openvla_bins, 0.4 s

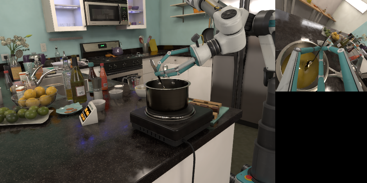R 77 -71 762, -89 40 22, 6 -39 92, 0, tips 0 -8 198, 3 2 198, -3 2 199. Base. Camera 371, -5 -96 -28

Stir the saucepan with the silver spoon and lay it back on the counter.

113 131 110 107 123 146 60 128 128 128 128 128 128 128 128 128 128 128 128
